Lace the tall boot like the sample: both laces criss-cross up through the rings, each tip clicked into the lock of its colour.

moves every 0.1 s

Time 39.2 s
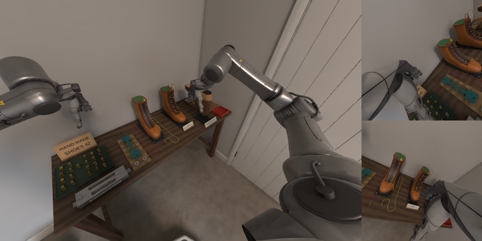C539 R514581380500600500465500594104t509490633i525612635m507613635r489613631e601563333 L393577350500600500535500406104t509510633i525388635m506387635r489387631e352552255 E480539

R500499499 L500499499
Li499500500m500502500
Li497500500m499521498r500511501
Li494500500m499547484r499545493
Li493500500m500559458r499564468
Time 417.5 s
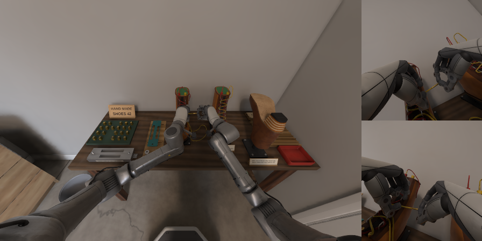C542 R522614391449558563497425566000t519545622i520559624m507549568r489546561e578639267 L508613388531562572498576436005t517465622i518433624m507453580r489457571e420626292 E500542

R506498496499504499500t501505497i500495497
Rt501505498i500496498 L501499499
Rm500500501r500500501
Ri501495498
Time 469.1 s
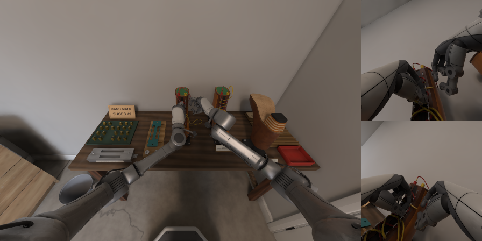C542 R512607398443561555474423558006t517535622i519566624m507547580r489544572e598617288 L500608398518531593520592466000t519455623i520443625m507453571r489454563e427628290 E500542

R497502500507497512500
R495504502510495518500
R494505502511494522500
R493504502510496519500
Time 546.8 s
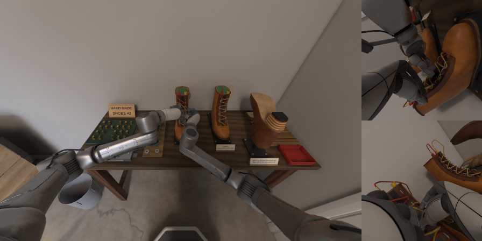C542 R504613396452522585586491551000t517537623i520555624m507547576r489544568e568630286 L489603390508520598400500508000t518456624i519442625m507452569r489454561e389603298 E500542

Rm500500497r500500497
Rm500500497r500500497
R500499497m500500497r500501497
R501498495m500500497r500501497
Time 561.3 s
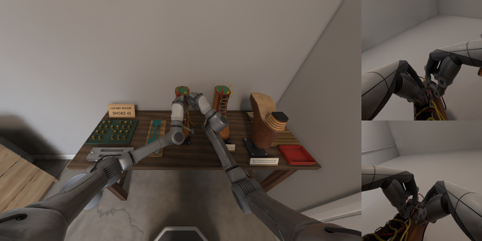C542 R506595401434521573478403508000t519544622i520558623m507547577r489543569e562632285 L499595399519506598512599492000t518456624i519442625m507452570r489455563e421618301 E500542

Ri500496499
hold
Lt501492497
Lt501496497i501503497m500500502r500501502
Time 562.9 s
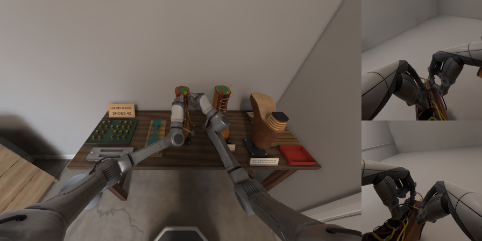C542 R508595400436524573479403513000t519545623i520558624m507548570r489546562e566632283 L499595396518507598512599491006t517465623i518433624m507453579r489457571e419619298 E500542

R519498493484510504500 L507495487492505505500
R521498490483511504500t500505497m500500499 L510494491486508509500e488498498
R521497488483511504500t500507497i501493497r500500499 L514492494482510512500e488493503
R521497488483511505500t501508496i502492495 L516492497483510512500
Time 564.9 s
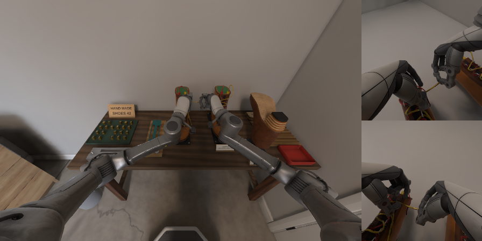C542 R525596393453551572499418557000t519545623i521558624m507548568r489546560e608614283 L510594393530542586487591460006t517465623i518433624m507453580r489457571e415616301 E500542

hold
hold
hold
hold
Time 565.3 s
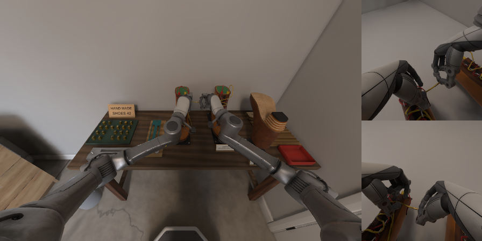C542 R525596393453551572499418557000t519545623i521558624m507548568r489546560e608614283 L510594393530542586487591460006t517465623i518433624m507453580r489457571e415616301 E500542

hold
hold
hold
hold
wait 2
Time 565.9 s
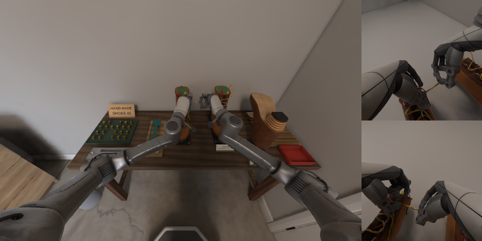C542 R525596393453551572499418557000t519545623i521558624m507548568r489546560e608614283 L510594393530542586487591460006t517465623i518433624m507453580r489457571e415616301 E500542

hold
hold
hold
hold
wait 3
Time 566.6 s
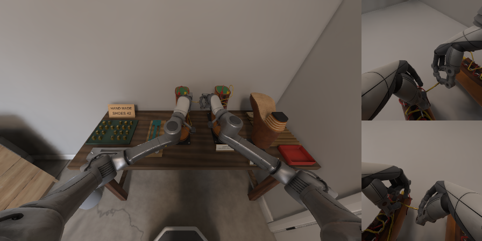C542 R525596393452551572499418557000t519545623i521558624m507548568r489546560e608614283 L510594393530542586487591460006t517465623i518433624m507453580r489457571e415616301 E500542

hold
hold
hold
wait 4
L501500501
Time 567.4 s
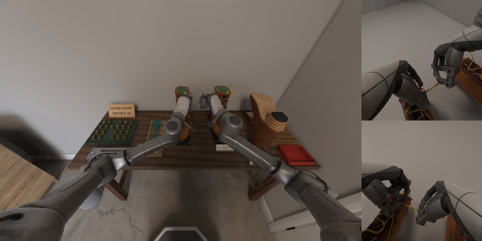C542 R525596393452551572499418557000t519545623i521558624m507548568r489546560e608614283 L510594393530542586487591460006t517465623i518433624m507453580r489457571e415616301 E500542

L501501504501500501500
L501503507501499502500
L501504509501498503500
L502503508
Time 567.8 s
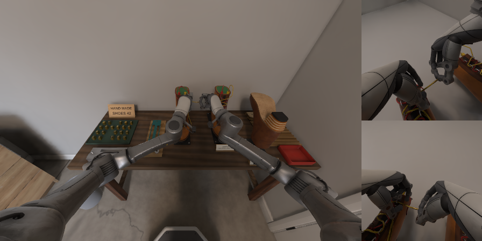C542 R525596393452551572499418557000t519545623i521558624m507548568r489546560e608614283 L510596396527542587485591461006t517465623i518433624m507453580r489457571e417615302 E500542

L501502505501499501500
L500501502
hold
hold
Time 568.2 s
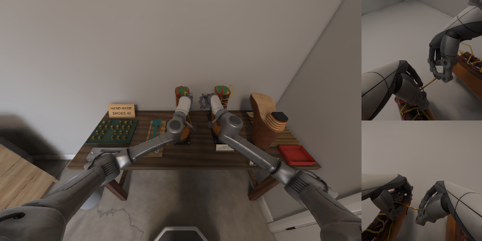C542 R525596393452551572499418557000t519545623i521558624m507548568r489546560e608614283 L511596398526542587484591461006t517465623i518433624m507453580r489457571e418615302 E500542

Rt503511495i501488493 Lt500498500i500502500
Rt504511495 Lt501494500i501506500
Rt504511495
Rt504510496i502490494 Lt501494500i501506500
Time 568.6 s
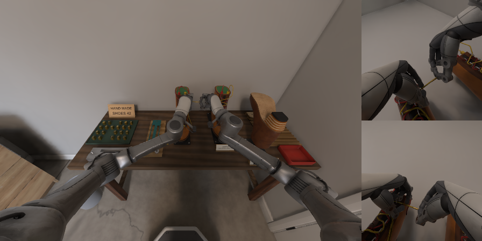C542 R525596393452551572499418557000t519545623i519558624m507548568r489546560e608614283 L511596398526542587484591461000t518460623i519438624m507453580r489457571e418615302 E500542

Rt504511495i503489493 Lt501494500i500506500
Rt504511495 Lt501494500i500506500
Rt503509496i501490494 Lt501494500i500506499
Rt503505498i498493496 Lt501493499i501507498
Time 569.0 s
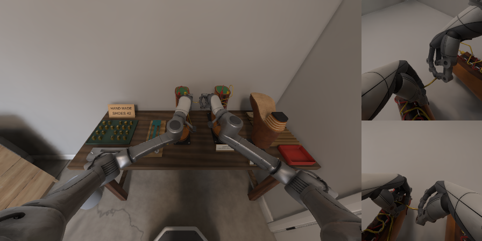C542 R525596393452551572499418557000t519545623i523558624m507548568r489546560e608614283 L510596398526542587484591461000t518457624i519441626m507453580r489457571e418615302 E500542

Rt503504498i498495497 L499498499t501494497i501505497
Rt503505498 L496498500t501491496i502509495m500500497r500499497
Rt503505498 L493499501t501490496i502510495r500500497
Rt503505498m500500501 Lm500500496r500500497
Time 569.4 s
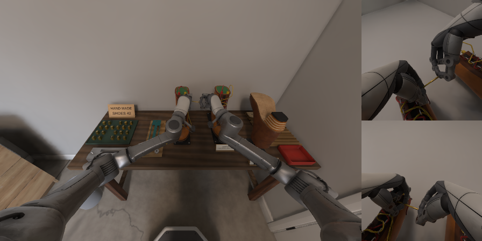C542 R525596393452551572499418557000t519545623i520557623m507548568r489546560e607614283 L509596398526542587484591461000t518457624i519441625m507453578r489456569e417615302 E500542

Rt503506498i500495498 Lt501490496m500500497r500500497
Lt501490496m500500497r500500497
Lt501490496m500500497r500500497
Ri501495498 Lt501490496m500500497r500499497
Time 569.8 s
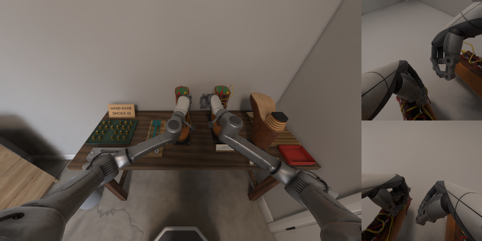C542 R525596393452551572499418557000t519545623i519557623m507548569r489546560e608614283 L509596398526542587484591461000t518457624i519441625m507453574r489456565e417615302 E500542

Rt501507497i501493497m500500499 Lt501490496m500500497r500499497
Rt501509496i502492496 Lt501490496m500500497r500499497
Rt501510496i502491496 Lt501490496m500500497r500499497
Rt501511495i502490495 Lt501490496m500500497
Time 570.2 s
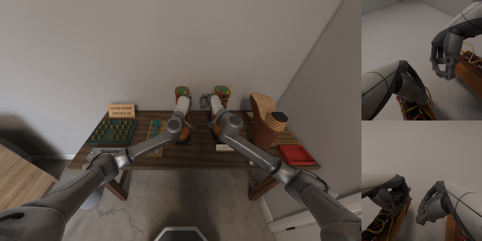C542 R525596393452551572499418557000t519546622i520557623m507548568r489546560e608614283 L509596398526542587484591461000t518457624i519441625m507453570r489455562e417615302 E500542

Rt501512494i501489494m500501500 Lt501490496m500499498r500499498
Rt501509496i501492496m500501498r500501498 Lt501490496m500499498r500499499
Rt500502499i500499499 Lt501490496
Rm500499502r500500501 Lt501490496
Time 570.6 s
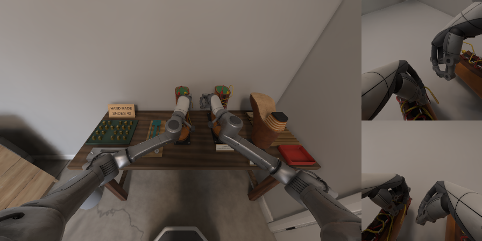C542 R525596393452551572499418557000t519545622i520557624m507549566r489547559e608614283 L509596398526542587484591461000t518457624i519441625m507452568r489454560e417615302 E500542

Rt500502499i500499499m500499504r500498504 Lt501490496
Rm500499505r500498505
Rm500500504
Rr500499502
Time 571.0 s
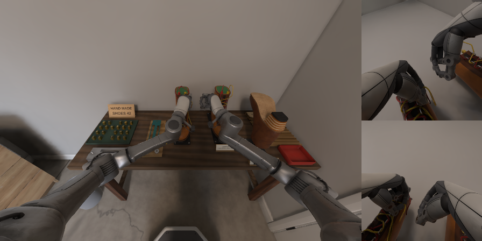C542 R525596393452551572499418557000t519545622i520558623m507548572r489545564e608614283 L509596398526542587484591461000t518457624i519441625m507452568r489454560e417615302 E500542

Rm500500502
Rt500502499r500500501
Rr500500501
Rt500501499i500499499m499500501
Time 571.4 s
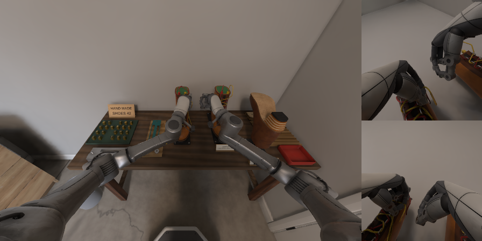C542 R525596393452551572499418557000t519545622i520558623m507548573r489545565e608614283 L509596398526542587484591461000t518457624i519441625m507452568r489454560e417615302 E500542

Rt500497499i500503500m499500502r500499503
Rt498491500i499508501m499499506r500499505
Rt498489500i499510501r500499506
Rt499492500m500499504
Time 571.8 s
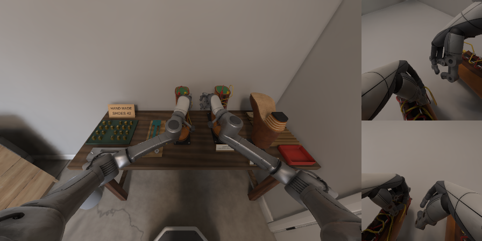C542 R525596393452551572499418557004t517536622i519566624m506547578r489543571e608614283 L509596398526542587484591461000t518457624i519441625m507452568r489454560e417615302 E500542

Rm500500502
R501498498 L499498498
R504497497 L500498497
R508497493503504497500 L501497496500500501500
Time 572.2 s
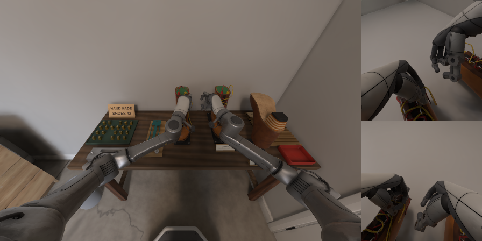C542 R526595393453551572499418557007t517534622i519569624m506547580r489543572e608614282 L509596398526542587484591461000t518457624i519441625m507452568r489454560e417615302 E500542

R512498487510515492500t500501501 L504494494501500502500
R514500482517524485500e481528482 L508487493503500503500
R514500480522526477500t500501500 L512478493505500504500
R513499481522523472500 L514471494506501505500e507487514
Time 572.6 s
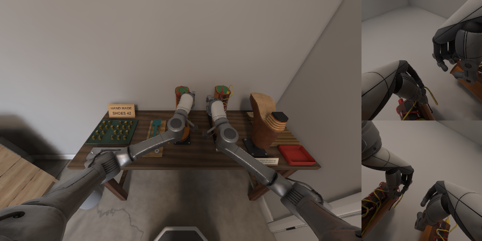C542 R534594386491536593491407535006t517535622i519569624m506547580r489543572e604623275 L513589396524539589479592466000t518457624i519441625m507452567r489454560e419613304 E500542

R512499483517518470500 L515466495506501506500e507482516
R509498486510513470500 L512461496506500507500e506480517
R504495490501509471500 L508456498506500506500e504477518
R498492494492508472500 L504453499506500506500e501474518
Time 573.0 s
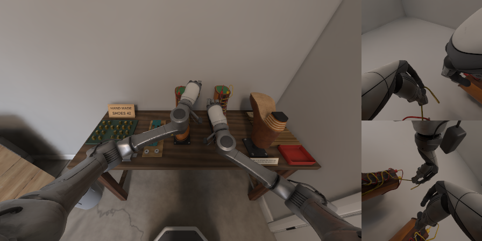C542 R538593382521524595457415531006t517535622i519569624m506547580r489543572e606622274 L517572395521533592471592474000t518457624i519441625m507452567r489454560e420605311 E500542

R495490498486508473500 L501450500506501505500e499471518
R493489499482509474500 L499449501505501505500e498469518
R491489500480509474500e495468545 L499447501505500505500e499467518
R487488500481506474500 L499445501505500505500e500463518
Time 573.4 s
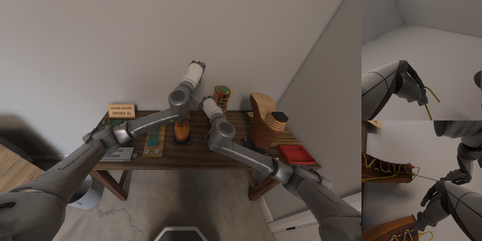C542 R536589381544534583435448555006t517535622i519569624m506547580r489543572e606612288 L518550396519527594463591481000t518457624i519441625m507452567r489454560e420592319 E500542

R481487501483502476500 L499442501504500504500e500460517
R475487501487497478500 L499438502503500503500e501457516
R471486501492488480500 L498435502503500502500e502454515
R470486501495478482500 L498435502503500502500e501454512
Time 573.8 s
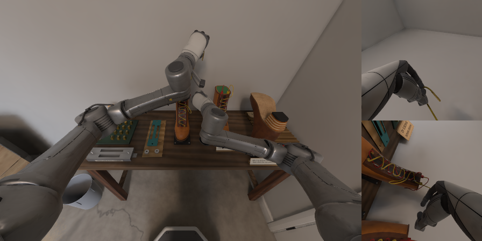C542 R526584382546532583418481553006t517535622i519569624m506547580r489543572e602598303 L518524397518524595459590485000t518457624i519441625m507452567r489454560e420573326 E500542

R470486501497468483500 L499437502e504454510
R471486500498460486500 L501443501501500501500e505459507
R472489499497457491500 L502453500501500501500e507467505
R475490499497464495500 L502464499e506474503
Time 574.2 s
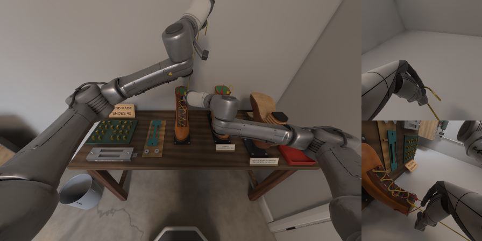C542 R511579383502530595400500502006t517535622i519569624m506547580r489543572e613578305 L518502399518523596457589486000t518457624i519441625m507452567r489454560e422555329 E500542

R482493499498480499500 L502476498
R488497499 L500486499
R493499499 L499494499
hold
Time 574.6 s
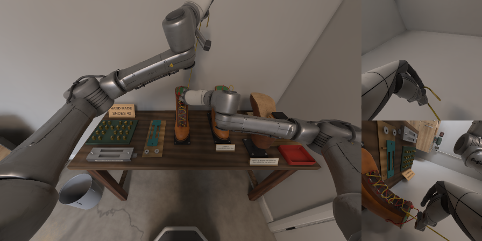C542 R507579383492531595400501491006t517535622i519569624m506547580r489543572e615572305 L519497399518523596457589486000t518457624i519441625m507452567r489454560e424550330 E500542

hold
hold
hold
hold
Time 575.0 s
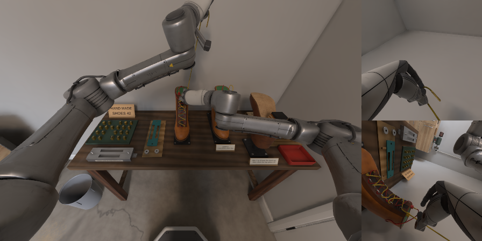C542 R507579383492531595400500491006t517535622i519569624m506547580r489543572e615572305 L519497399518523596457590487000t518457624i519441625m507452567r489454560e423550330 E500542

L498499498
hold
hold
hold
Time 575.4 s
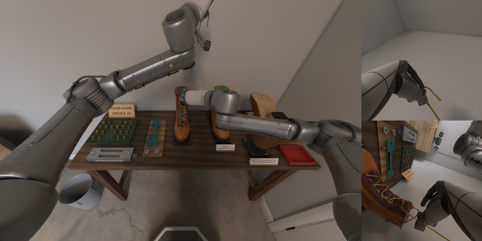C542 R507579383492531595400500491006t517535622i519569624m506547580r489543572e615572305 L519497398518523596457590487000t518457624i519441625m507452567r489454560e423550330 E500542

hold
hold
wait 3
L499498498
L500495498
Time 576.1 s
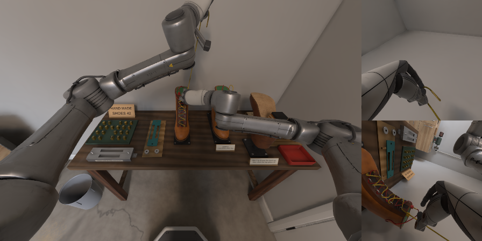C542 R507579383492531595400500491006t517535622i519569624m506547580r489543572e615572305 L519497398518523596457590487000t518457624i519441625m507452567r489454560e423550330 E500542

L500493498
L500493498
L500493498
L500492498
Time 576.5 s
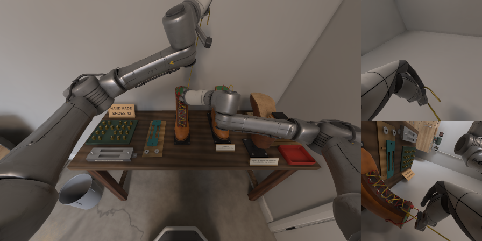C542 R507579383492531595400500491006t517535622i519569624m506547580r489543572e615572305 L519495398518523596457590487000t518457624i519441625m507452567r489454560e424548330 E500542

L499492498
L498500498
L498501497
hold
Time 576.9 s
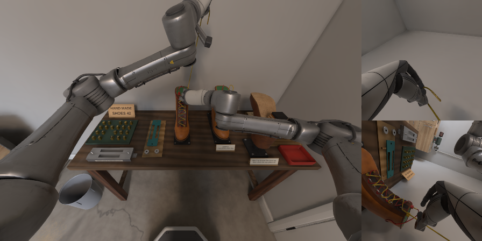C542 R507579383492531595400500491006t517535622i519569624m506547580r489543572e615571305 L519495398518523596458590487000t518458624i519442625m507452567r489454560e424548329 E500542

hold
hold
hold
hold
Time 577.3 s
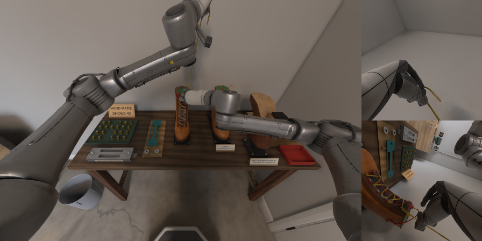C542 R507579383492531595400500491006t517535622i519569624m506547580r489543572e615572305 L519495398518523596458590487000t518458624i519442625m507452567r489454560e424548330 E500542

L499498498
L499496498
L499494498
L500493498
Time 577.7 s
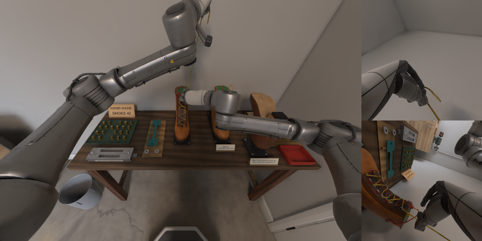C542 R507579383492531595400500491006t517535622i519569624m506547580r489543572e615572305 L519494398518523596458590486000t518458624i519442625m507452567r489454560e424548330 E500542

L500492497
L498499497
hold
Lt502487495
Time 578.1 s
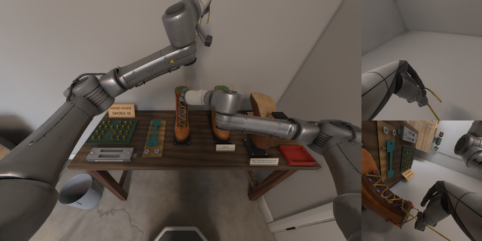C542 R507578383492531595400500491006t517535622i519569624m506547580r489543572e615572305 L519494398518523596458590487000t518459625i520443625m507452567r489454560e424548330 E500542

Lt502487495
Lt502487495
Lt502487495
Lt502488495
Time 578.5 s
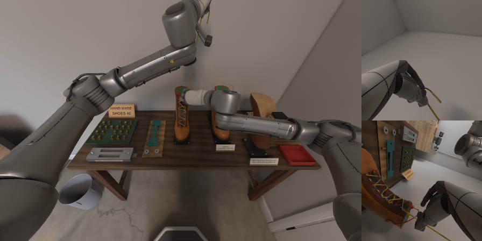C542 R507579383492531595400500491006t517535622i519569624m506547580r489543572e615572305 L519494398518523596458590487000t518459624i520443625m507452567r489454560e424548330 E500542

hold
hold
L501506503498502503500
L503515510495503506500
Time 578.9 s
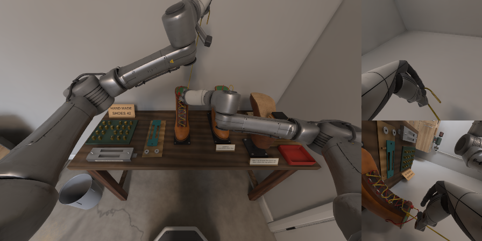C542 R507579383492531595400500491006t517535622i519569624m506547580r489543572e615572305 L520495399518524595456589486000t518459624i520443625m507452567r489454560e424548330 E500542

L504528521489503512500
L506539528483503517500
L505547528481505521500e495466497
L503553523481507523500e496463496
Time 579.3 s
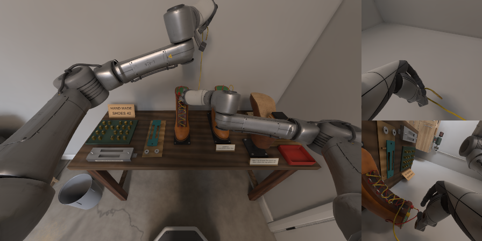C542 R507579383492531595400500491006t517535622i519569624m506547580r489543572e615572305 L522512410515547587436572472000t518458624i520443625m507452567r489454560e422539329 E500542

L498559514481508523500e496467495
L496565507482510523500
L494568503483513523500
R499498500 L493567501484514521500
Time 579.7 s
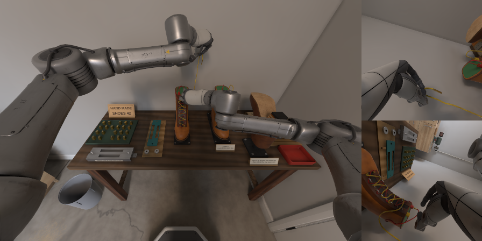C542 R507578383492531595400500491006t517535622i519569624m506547580r489543572e615571305 L522537414507568573415542468000t518458624i520443625m507452567r489454560e421527327 E500542

R498495504 L489556498486515519500
R496492510 L484543496487516517500
R494488516 L478525491487517515500
R492484520 L474514487487517513500
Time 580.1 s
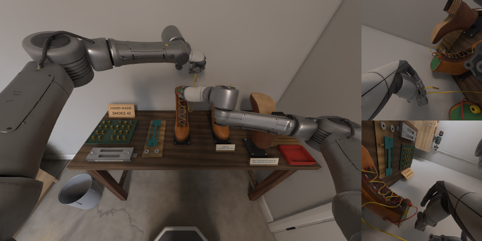C542 R506575388492531595400500491006t517535622i519569624m506547580r489543572e613569308 L515561413500583555401509487000t518458624i520443625m507452567r489454560e423520326 E500542

R492482521 L472508486487518511500
R493483520500499500500 L474507487487518510500
R495487516 L481505489489514509500
R497491510 L488502492493508507500
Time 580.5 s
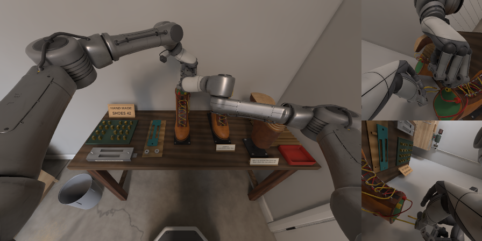C542 R503569397491531595400500490006t517535622i519569624m506547580r489543572e609562312 L505565408499591541401494511000t518458624i520443625m507452567r489454560e424523326 E500542

L494500494496503504500
R499498499
L498499498499500501500
hold
